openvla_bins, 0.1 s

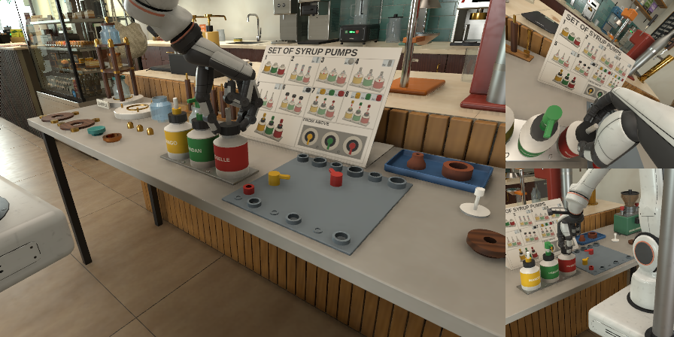R -55 -103 752, 4 91 41, 90 -22 39, 40, tips 21 36 176, 33 99 178, 9 97 178, -14 60 80, -31 59 72. Base. Camera 338, -4 -91 -41

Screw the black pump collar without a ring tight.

128 128 128 129 145 135 48 128 128 128 128 128 128 128 128 128 128 128 128 128 128 128 128 128 128
